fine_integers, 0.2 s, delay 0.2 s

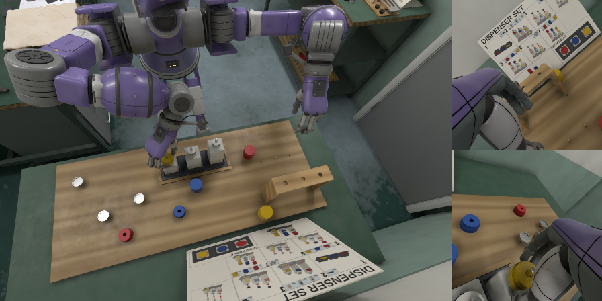R 467 -83 113, 0 0 -100, 58 -81 0, 42, tips 14 18 124, 24 74 125, 6 75 126, -10 42 57. L 488 322 239, 0 0 -100, -98 18 0, 50, tips 15 -14 124, 23 -80 126, 7 -80 125, -10 -40 66. Base. Camera 767 -14 766, -39 17 -90, 26 96 7
46684,-8279,11303,29888,9606,-63,4163,1425,1801,12412,2372,7427,12550,609,7503,12593,-997,4216,5691,48788,32234,23917,20154,-24059,-9,5029,1509,-1437,12434,2344,-7965,12562,668,-7968,12477,-989,-4004,6562,0,0,0

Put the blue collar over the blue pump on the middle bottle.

46731,-8367,11312,23772,20542,-80,4628,1522,1634,12412,2370,7714,12547,608,7762,12495,-992,3986,6555,48776,32162,23927,20157,-24063,-14,5035,1508,-1375,12433,2354,-7996,12536,666,-7986,12482,-988,-4015,6547,-1,9,0
